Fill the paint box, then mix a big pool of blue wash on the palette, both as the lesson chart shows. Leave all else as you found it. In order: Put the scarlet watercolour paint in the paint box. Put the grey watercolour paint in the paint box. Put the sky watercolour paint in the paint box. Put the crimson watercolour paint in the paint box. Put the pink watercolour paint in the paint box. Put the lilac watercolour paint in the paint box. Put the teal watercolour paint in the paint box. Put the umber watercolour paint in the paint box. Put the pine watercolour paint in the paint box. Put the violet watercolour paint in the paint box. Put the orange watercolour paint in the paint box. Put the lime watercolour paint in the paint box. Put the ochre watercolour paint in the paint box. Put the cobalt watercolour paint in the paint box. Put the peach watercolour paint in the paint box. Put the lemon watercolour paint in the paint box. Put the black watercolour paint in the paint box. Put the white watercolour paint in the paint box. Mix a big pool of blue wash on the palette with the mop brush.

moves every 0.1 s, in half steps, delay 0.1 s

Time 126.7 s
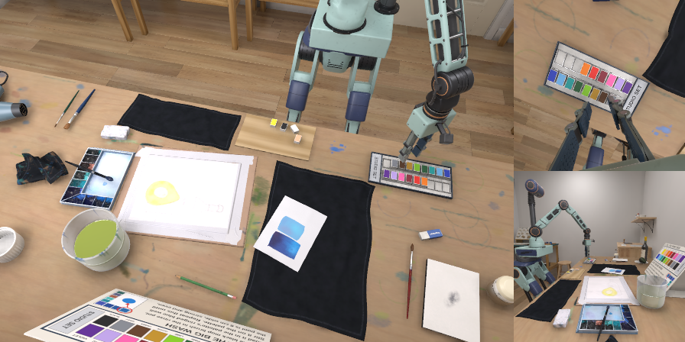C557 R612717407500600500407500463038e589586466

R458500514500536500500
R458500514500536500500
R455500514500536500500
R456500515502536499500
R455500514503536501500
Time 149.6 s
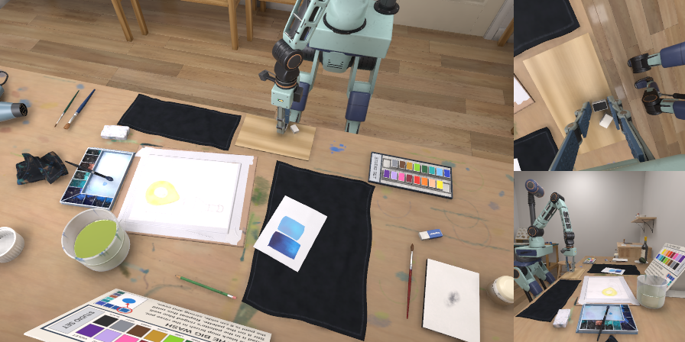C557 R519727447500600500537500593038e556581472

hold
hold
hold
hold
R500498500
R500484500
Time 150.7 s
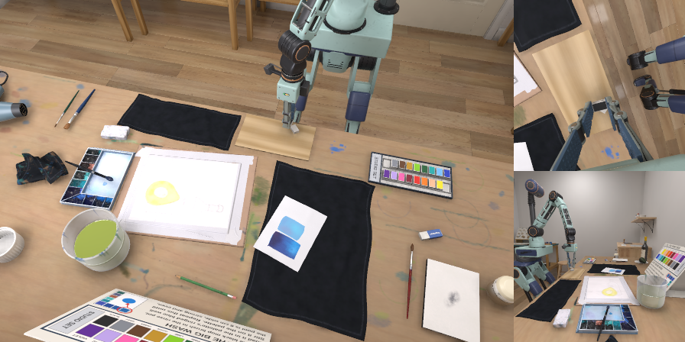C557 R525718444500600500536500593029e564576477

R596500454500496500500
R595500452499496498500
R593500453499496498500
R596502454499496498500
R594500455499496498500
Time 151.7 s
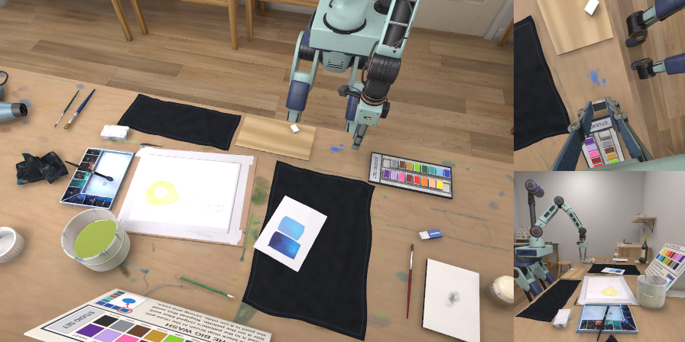C557 R577716419499600500529500596029e594580474

R588510458499494498500
R577520461
R550528475
R521530489
R505518497
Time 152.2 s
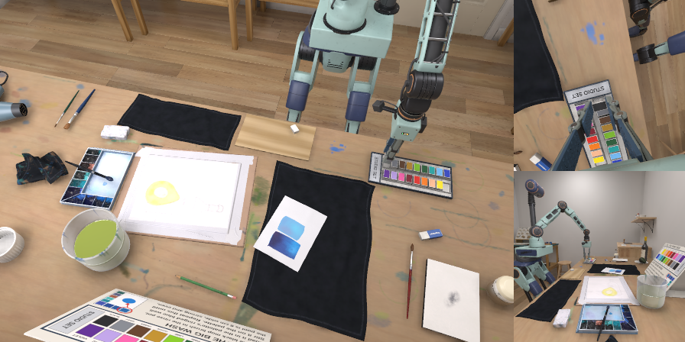C557 R599720408500600501526499597029e604588469

R500506500
hold
hold
R501506502
R500510504
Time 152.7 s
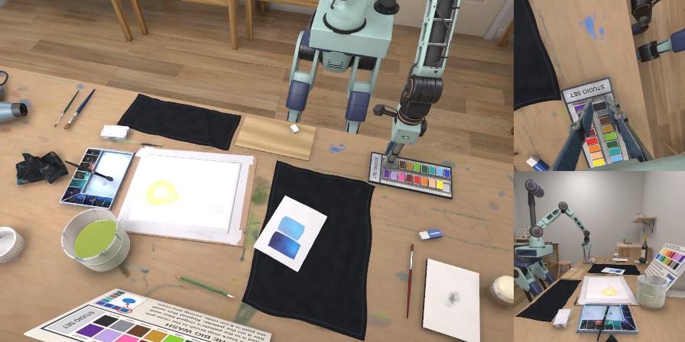C557 R599723408500600500526500597029e605589468

R499514503498498501500
R500514500
R500512500500500500500
R500508500
R498506501
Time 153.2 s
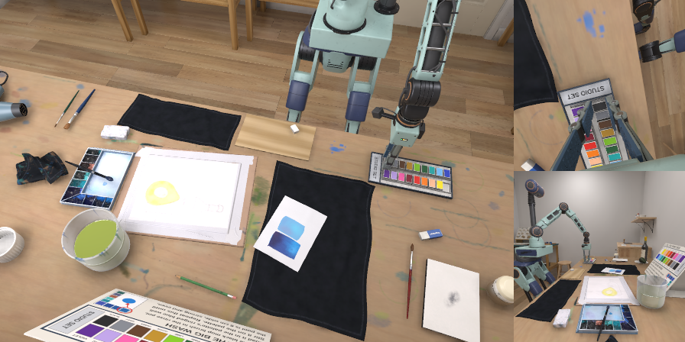C557 R599726408500600499525501597029e605590467

R498504501
hold
R500502500
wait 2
R500502500500500500510
R500502500500500500506
hold
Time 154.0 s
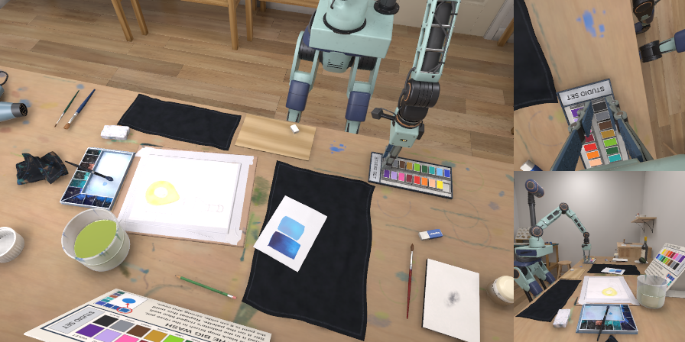C557 R599727408500600499526500597030e605591466

hold
R500492500
R498476501
R486460507500498500500
R466450517500492500500
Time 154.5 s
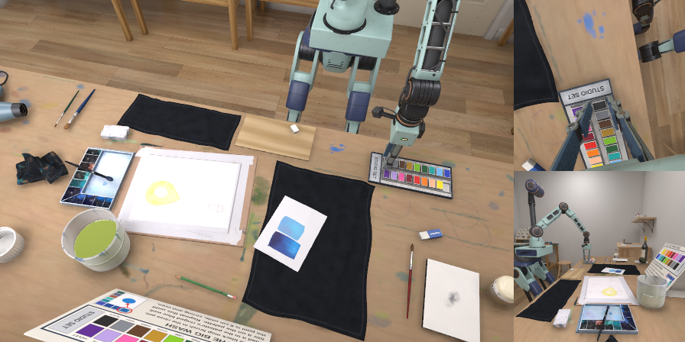C557 R599725409500600500526500597035e605589468

R443458529500484500500
R421480542500476500500
R406496550501474502503
R404500549501474502500
R402500550502472499500
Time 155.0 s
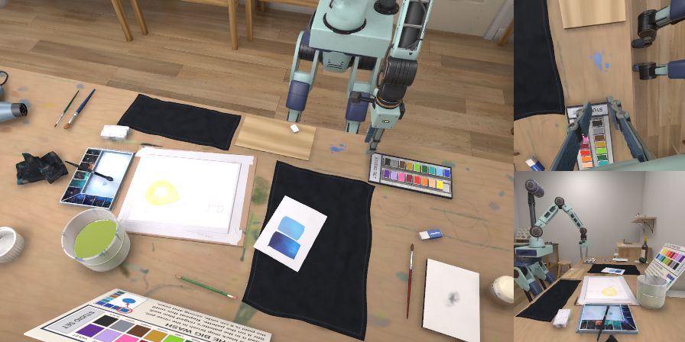C557 R582717418500600499509501600035e593580474

R401500552502472499500
R403500551501474502500
R404500550501474502500
R402500550501472502500
R402500550501472502500
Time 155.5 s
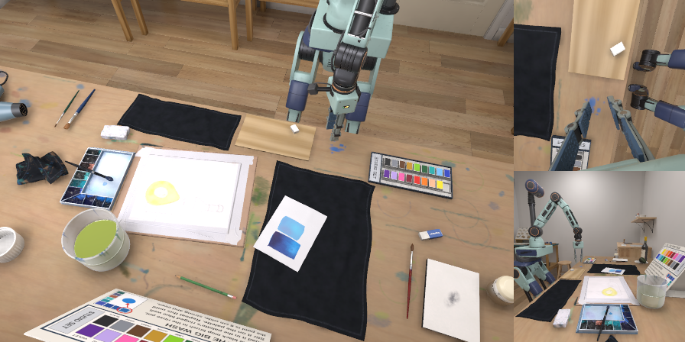C557 R554717432500600500483500599038e576575478

R408502549500474500500
R422506541500476500500
R439514531501482502500
R463524519501490502500
R482522509
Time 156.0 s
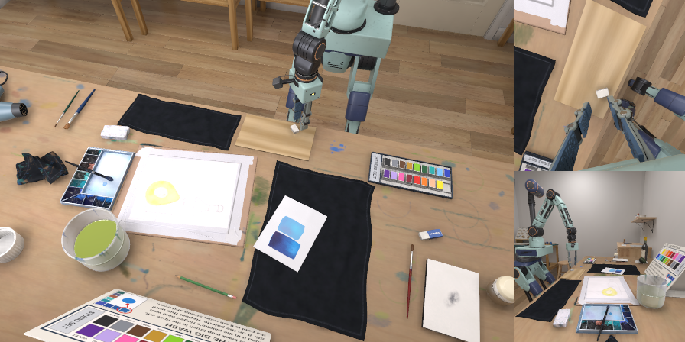C557 R531718443500600499461501592038e560574481

hold
hold
R500500500
hold
R500506500
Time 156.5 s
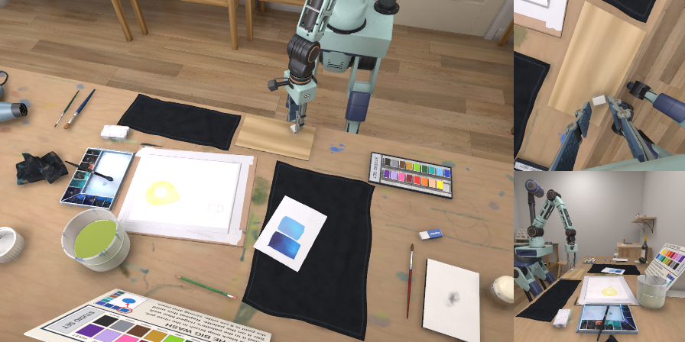C557 R529721445500600500459500591038e558575479

R502514499
R503520496
R501522497
R500518500
R501512502
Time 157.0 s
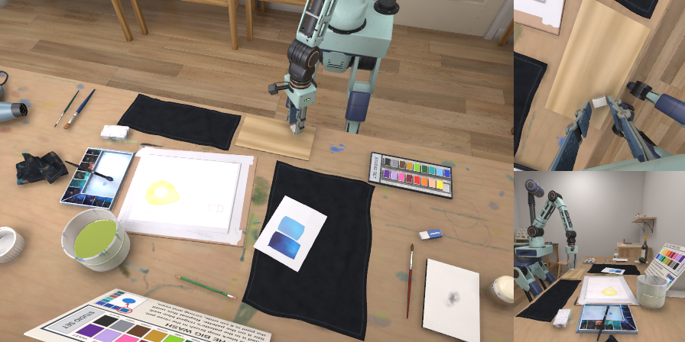C557 R529725444500600500460500591038e557578476

R500508500
hold
R500502500
R500500500500500500481
hold
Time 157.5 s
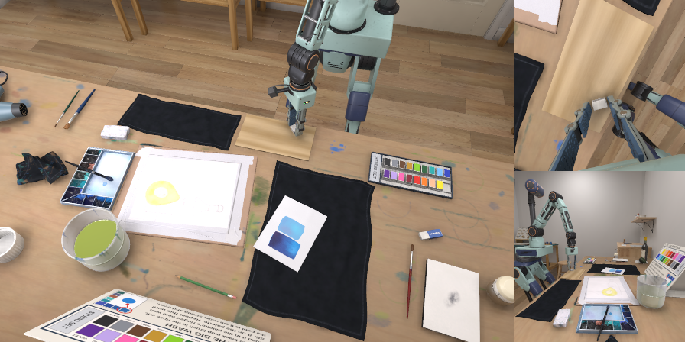C557 R529727444500600500460500591038e556579475

R500500500
hold
R500498500
R500484500
R505466497
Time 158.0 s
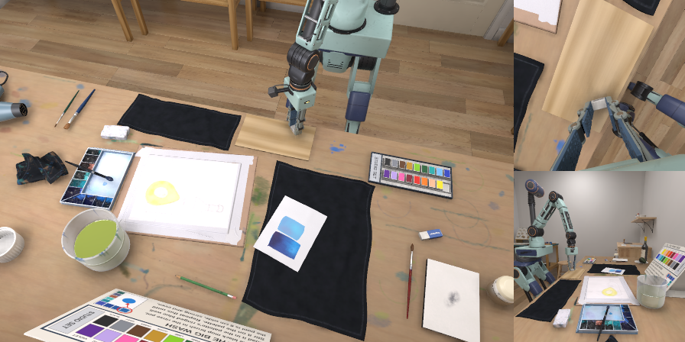C557 R529727444500600500460500591029e556579475

R527452486500504500500
R552452474502510499500
R574470460503514501500
R589490450501516502500
R596500450500516500500
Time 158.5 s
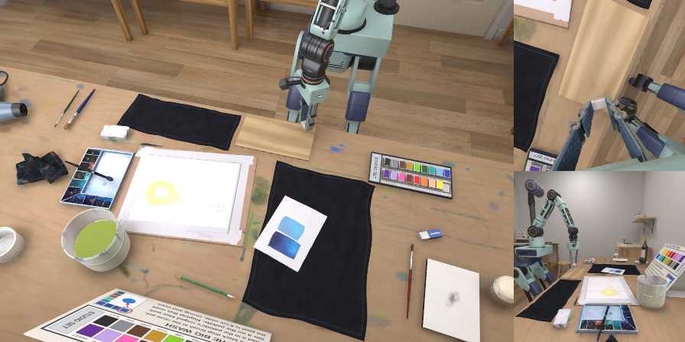C557 R540716439500600500466500594029e567574480

R595502448499516498500
R596500447499516498500
R596500450499516498500
R596500450499516498500
R595500448499516498500
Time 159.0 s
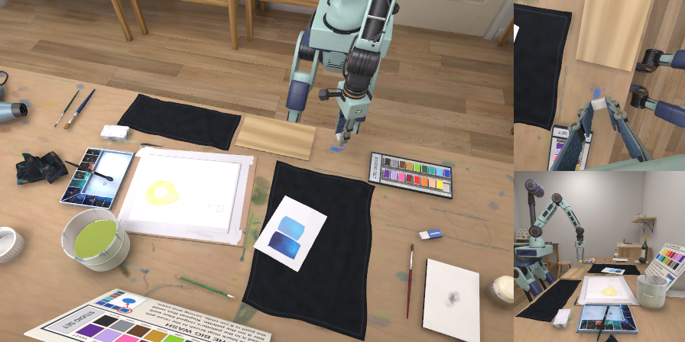C557 R566716425499600500481500598029e583577475

R595500448500518500500
R596500450500518500500
R594500450499516498500
R595500448499516498500
R595500448499516498500
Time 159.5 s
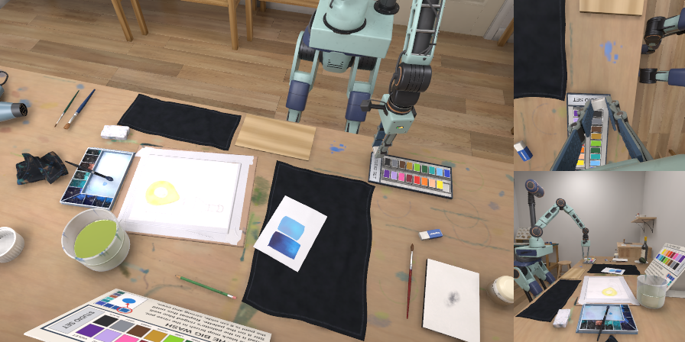C557 R593716411499600501497499600029e598584471

R596502450497516499500
R596502450497516499500
R593500449500516500500
R595500448500516500500
R594502450499516498500
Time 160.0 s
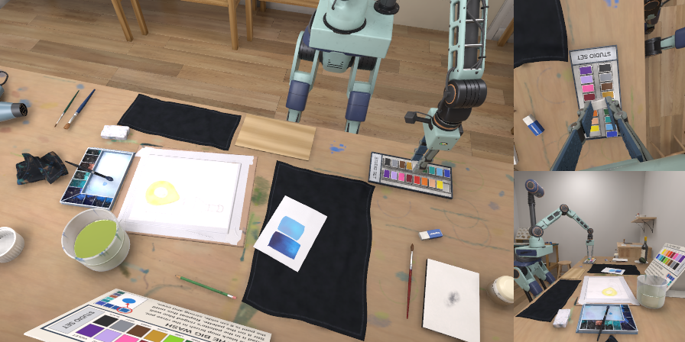C557 R619716396499600501513499599029e612595467

R585510455499516498500
R568520461497514499500
R546528475497508499500
R522530486
R504520496
